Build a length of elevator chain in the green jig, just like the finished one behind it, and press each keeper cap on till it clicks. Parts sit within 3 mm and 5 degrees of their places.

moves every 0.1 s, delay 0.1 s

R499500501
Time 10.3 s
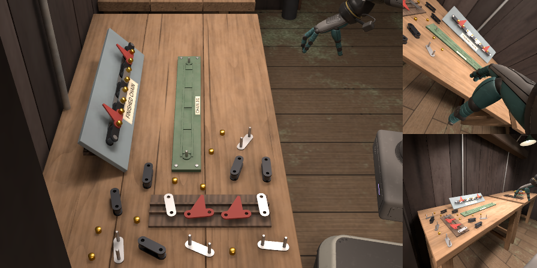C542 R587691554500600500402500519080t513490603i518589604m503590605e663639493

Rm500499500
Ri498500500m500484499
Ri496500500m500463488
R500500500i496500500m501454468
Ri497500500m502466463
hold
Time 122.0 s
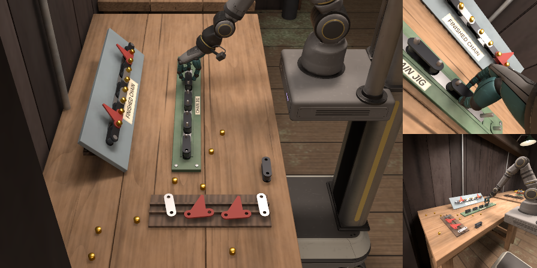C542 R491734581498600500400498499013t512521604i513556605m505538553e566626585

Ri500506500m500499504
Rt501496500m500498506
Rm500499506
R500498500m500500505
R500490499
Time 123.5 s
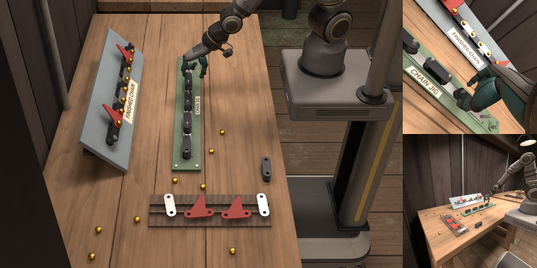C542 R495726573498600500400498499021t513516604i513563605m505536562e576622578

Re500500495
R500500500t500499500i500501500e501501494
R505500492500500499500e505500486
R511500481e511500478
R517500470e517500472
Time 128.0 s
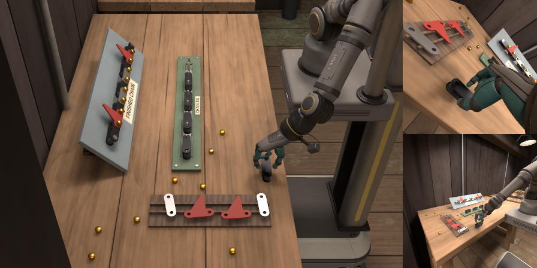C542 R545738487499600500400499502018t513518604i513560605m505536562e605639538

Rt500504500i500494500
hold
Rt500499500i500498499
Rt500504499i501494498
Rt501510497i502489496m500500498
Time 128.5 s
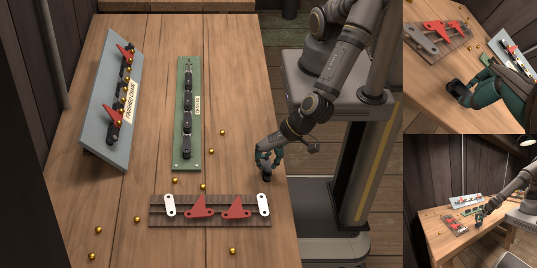C542 R545738487499600500400499502012t513521604i513554605m505536562e605639538

Rt501514496i502487496m500500497
hold
Rt501513497m500500497
hold
Rm500500497
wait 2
R498496501m500500498
R495492504
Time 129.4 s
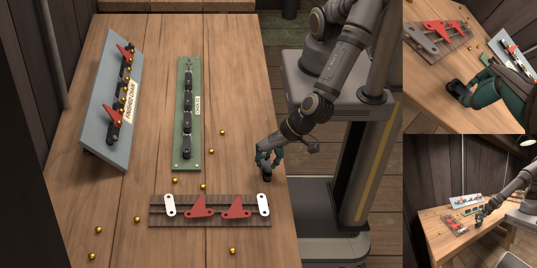C542 R545738487499600500400499502009t513523604i513553605m505536556e605639538

R485487512
R472485521m500501498
R459483531
R451483539
R449482544
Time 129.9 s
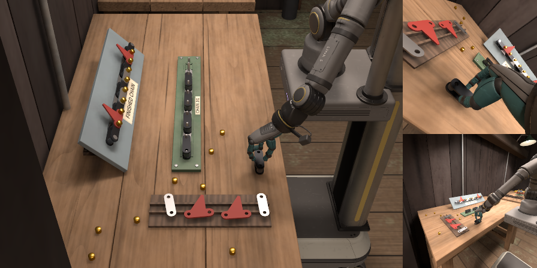C542 R536733493499600500400499501010t513523604i513553605m505537553e600634542

R449482547
R452483549
R454483550
R457483551
R460483552
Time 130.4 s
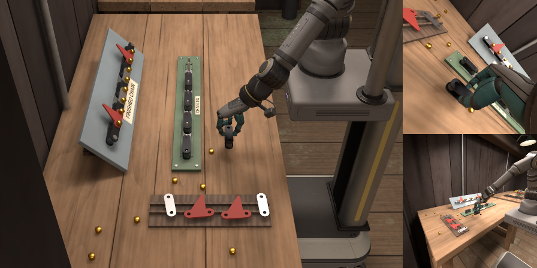C542 R518727510500600500400500501010t513523604i513553605m505538553e593629549

R463484554
R465484555
R468486556
R470488557
R474491559
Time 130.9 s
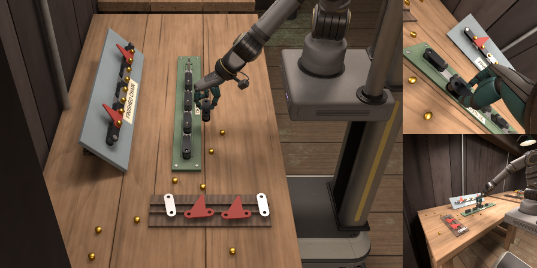C542 R503721531500600500400500501010t513523604i513553605m505538553e585625559

R476493560
R479496561
R482499562
R485502563
R487503565
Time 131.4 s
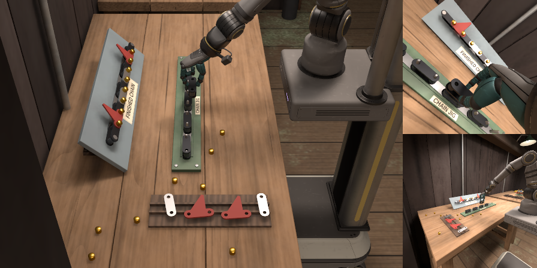C542 R494718555500600499400500501010t513523604i513553605m505538553e580622571

R489504565
R492506565
R495506565
R498507565
R500505564e498504543
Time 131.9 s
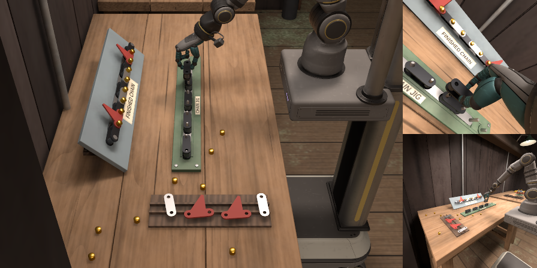C542 R490721583500600500400500501010t513523604i513553605m505538553e574622588

R502505563e501505544
R503503554500499501500e504506538
R503502542
R502501526
R501501513500500500500
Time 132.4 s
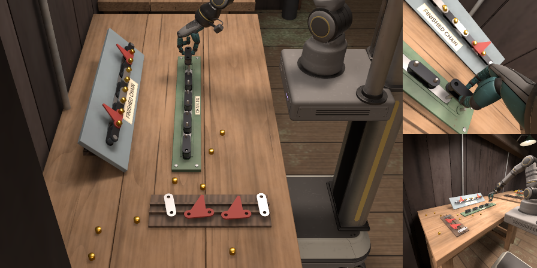C542 R490723603499600499400499501010t513523604i513553605m505538553e575624600

R500500505
hold
hold
hold
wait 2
R500500500
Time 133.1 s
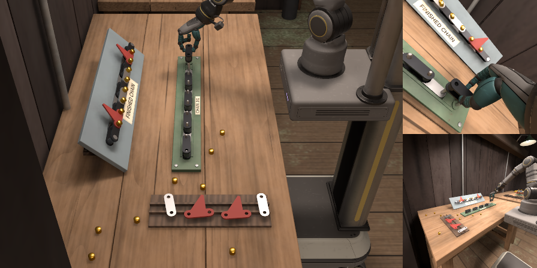C542 R491723606499600499400499501010t513523604i513553605m505538553e576625602

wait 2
R500502500
R500504500
R500505500
R500505500
R500505500
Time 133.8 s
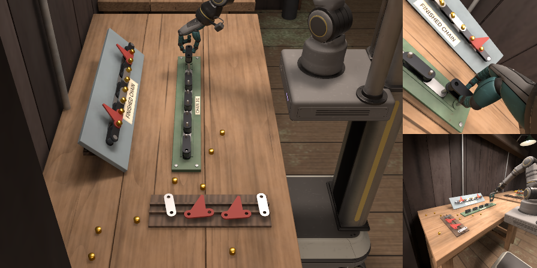C542 R491724606499600499400499501010t513523604i513553605m505538553e575625603

R500505500
R500504500
hold
hold
hold
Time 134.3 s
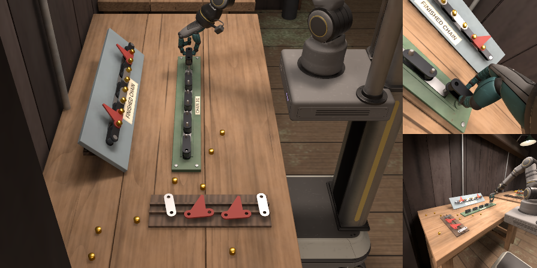C542 R491726606499600499400499501010t513523604i513553605m505538553e574626604

R500506500
R499512500
R500518500
R499518500
R500515500
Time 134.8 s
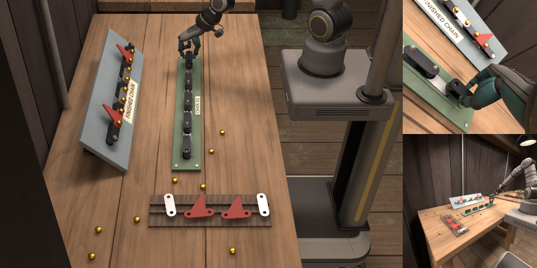C542 R491730606499600499400499501010t513523604i513553605m505538553e572627605

R500510500
hold
R500502501
hold
hold
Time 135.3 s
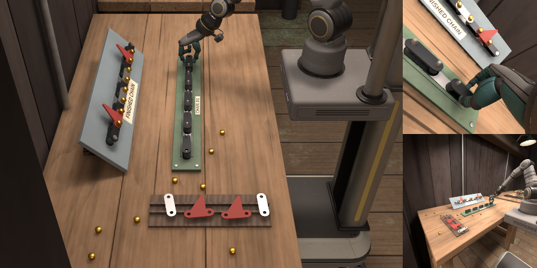C542 R491734606499600499400499501010t513523604i513553605m505538553e570629607

hold
Rt502510497i501491497
Rt500503499i500497499
Rt500499500i500501500
Rt500499500
R500500500t500498500i500501500
Rt500498500i500502500
Rt500494500i500507500m500500501
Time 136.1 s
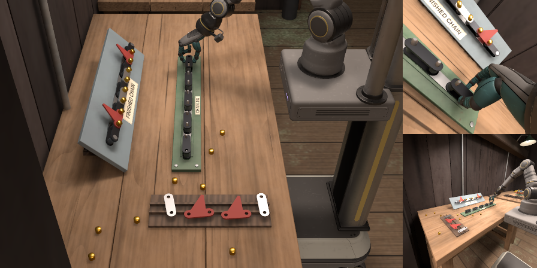C542 R491734606499600499400499501013t513521604i513555605m505538553e570629608

Rt500496500m500499505
Rm500500505
Rm500500505
R499498500m500500505
R499490499
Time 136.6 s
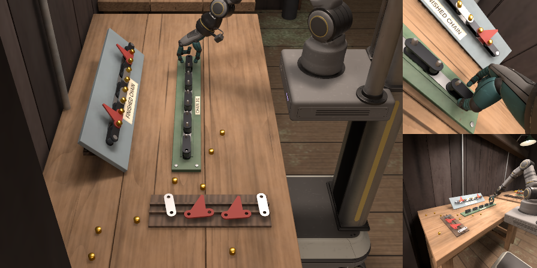C542 R491734606499600499400499501020t513517604i513562605m505537558e570629608

R499481495
R500476482500498500500
R500478466499497500500t500497500i500503500m500500501
R500486450498496500500t500491500i500509500
R500493438497495500500t500486500i500514500
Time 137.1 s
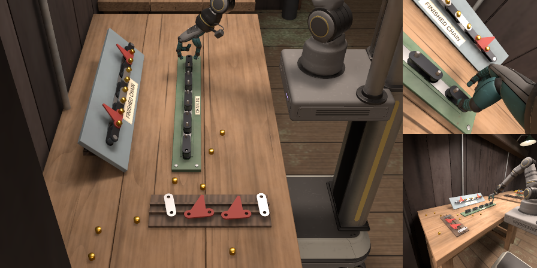C542 R491727602499600499400499499021t513516604i513563605m505537562e573626602

R501498432497495500500t500483500i500516500
R502499429497495500500t500487500i500512500
R503499429497495500500
R504499429497495500500
R506500428498495499500
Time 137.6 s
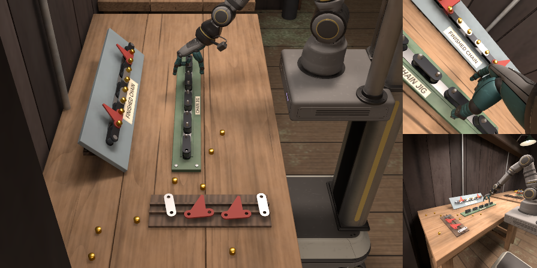C542 R491726575499600495400499493051t513496604i513583606m505537562e572623588

R507500428498495499500
R508499428498495499500
R509499429497495500500
R510499429497494500500
R512499429497494500500
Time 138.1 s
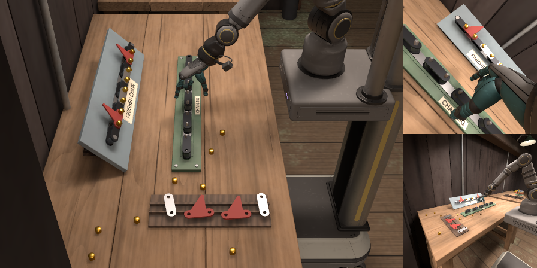C542 R494726547501600492401500487052t513495604i513583606m505537562e573624571

R513499429497494500500
R514499430498495500500
R515500431498495500500
R516499431497495499500
R517499431497495499500
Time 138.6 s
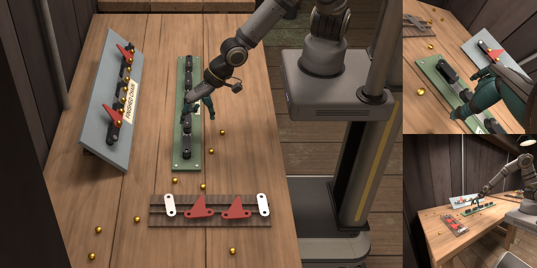C542 R499726518502599489402500480052t513495604i513583606m505537562e578629554

R518499432497495499500
R519500432497495500500
R520500433497495500500
R521500433497495499500
R523500433497495499500
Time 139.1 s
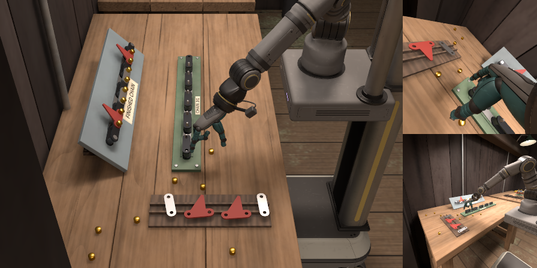C542 R507726487504599485404500472052t513495604i513583606m505537562e586639538

R523500434497495499500
R524502435497495499500
R524508438497494499500
R523515443497495499500
R518518456498495499500
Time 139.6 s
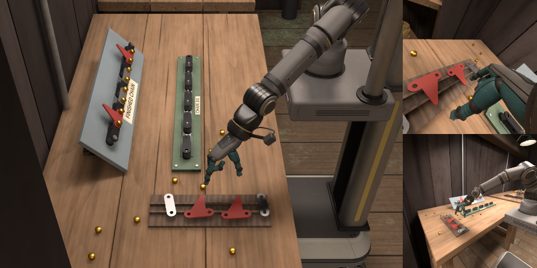C542 R515727463506598483406500466052t513495604i513583606m505537562e589648530

R513517469
R506511484498498500500
hold
R500501499
hold
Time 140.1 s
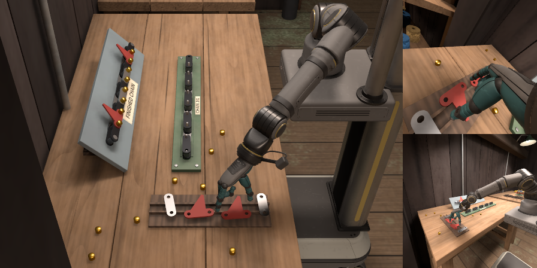C542 R521733450508598481407500462052t513495604i513583606m505537562e589657525

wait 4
R500498502
hold
hold
R499499501
hold
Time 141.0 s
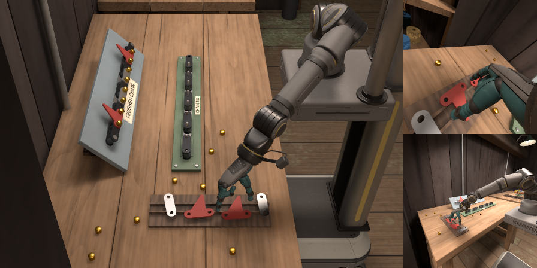C542 R521732450508598480407500462052t513495604i513583606m505537562e589657525

hold
R501507500t500498500i500502499
R502513499
R502516498i500502500
R502514498t500501500i500499500
R501509499
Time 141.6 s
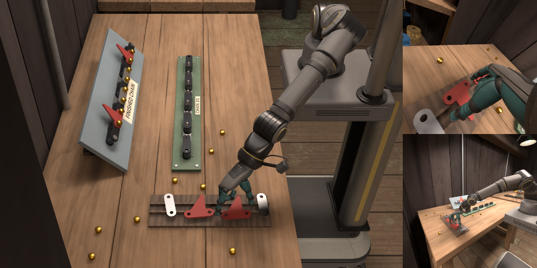C542 R521736449508598481407500462055t513494604i513585605m505537562e589658525

R500506500
hold
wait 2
Rt500504500i500496500
Rt500506500i500494500
Rt500506500i500494500
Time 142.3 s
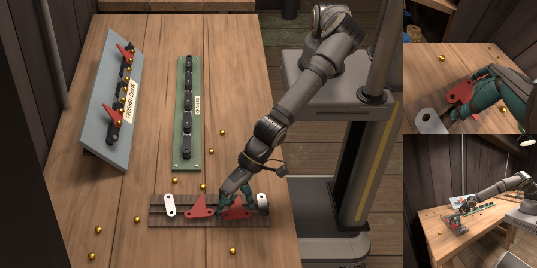C542 R521738449508598480407500462049t513497604i513581605m505537562e589660524

Rt500506500i500494500
Rt500506500i500493500
Rt500505500i500493500
Rt500504500i500494500
R500499501t500502500i500496500
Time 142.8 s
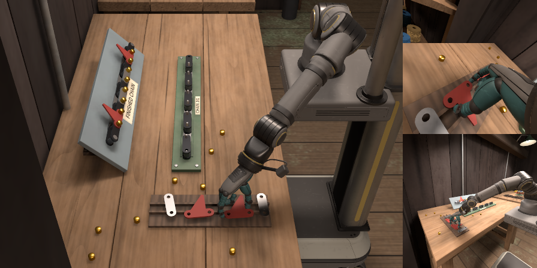C542 R521738449508598480407500462037t513505604i513572605m505537562e589660524

Rt500508500i500492500m500500498
Rt501513500i501487500m500500497
Rt501514499i501486499
Rt501515499i501485499m500500497
hold
Rm500500497
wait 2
R499485502501499500500m500500498
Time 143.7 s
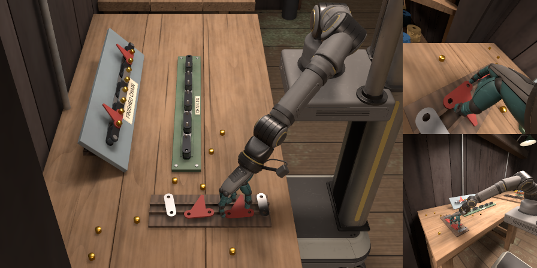C542 R521738449508598480407500462035t513506604i513570605m506537556e589660524

R498472506501497500500
R495461518500493500500e496466517
R491462533500488499500m500500498e487454528
R487470549500484499500e474447541
R485479560500482499500
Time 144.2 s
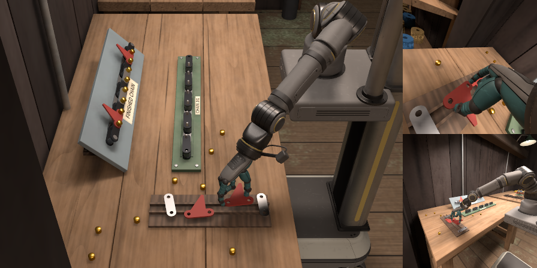C542 R520729453509598481410500456035t513506604i512570605m506537554e588651528

R485488566500481500500
R485493568500480500500
R484496569500480500500
R483497569500480500500
R483498569500480500500
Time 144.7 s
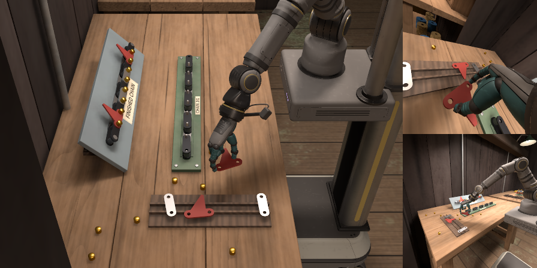C542 R514724481514598485426500433035t513506604i512570605m506537553e568632557

R484498568500480500500e477492552
R484499569500480500500e484495545
R484499569500480499500e488498538
R483500569499480499500e489500533
R483499569500480499500
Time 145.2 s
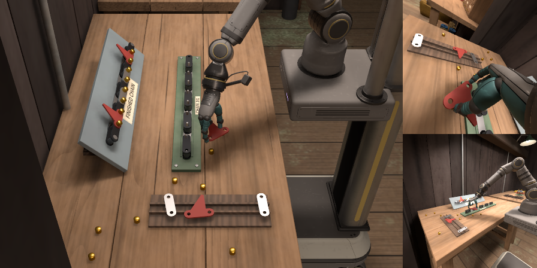C542 R508723509517598489447500415035t513506604i512570605m506537553e561630575

R483500569500480500500
R484500569500480500500
R484500569500481499500
R484499569500481499500
R484500569500481499500
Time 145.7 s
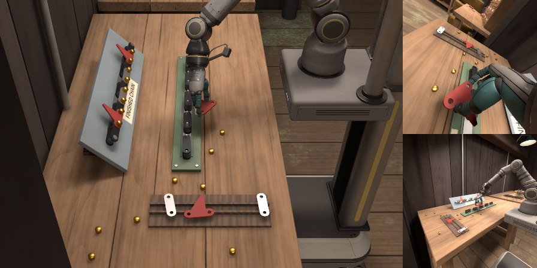C542 R501723537520598494472499404035t513506604i512570605m506537553e556632585

R484500569500481500500
R484500569500481500500
R484499568500481500500
R484500568501480500500t500514499m500501499
R485501568501480500500
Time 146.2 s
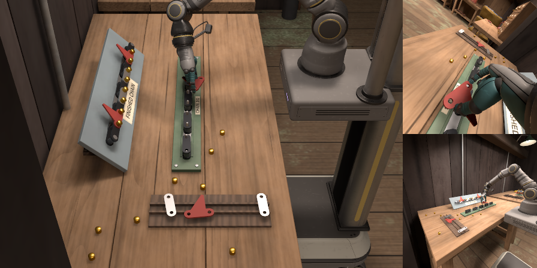C542 R495723564521598499499499400035t513506604i512570605m506537553e549640594

R485506565501480500500
R487510559500481499500
R490513546500484499500
R493513532500488499500
R496509518500492500500
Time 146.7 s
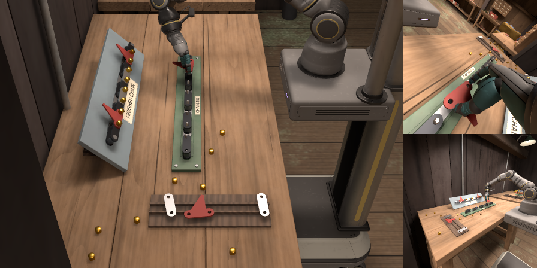C542 R489726588521598504525499403035t512506604i512570605m506538552e541653601

R498505508
hold
hold
hold
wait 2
R501499499
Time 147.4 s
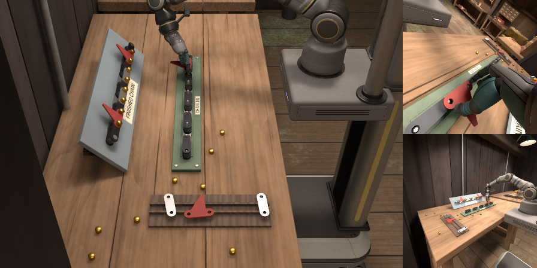C542 R489728591520598505530499404035t512506604i512570605m506538552e540655601

R501500499
hold
hold
R500499500
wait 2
R500501500500501501500
R500502500
R501503500
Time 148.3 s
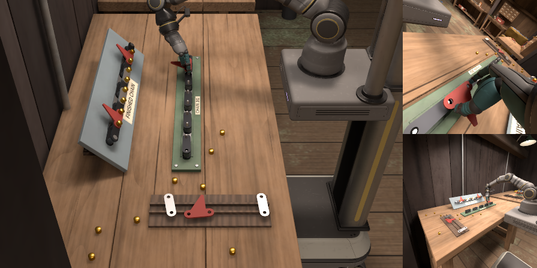C542 R489729591520598505529499404035t512506604i512570605m506538552e541654601

R501504500500501500500
R500505500
R500506501
hold
hold
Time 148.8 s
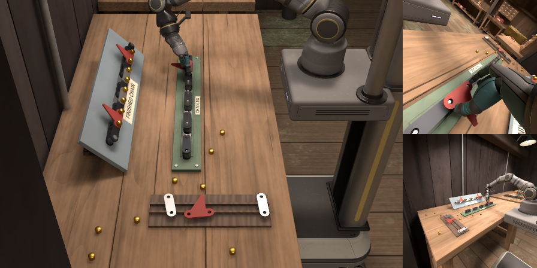C542 R489730591520598505528499404035t512506604i512570605m506538552e540655602

R500501500
hold
hold
hold
R500500500
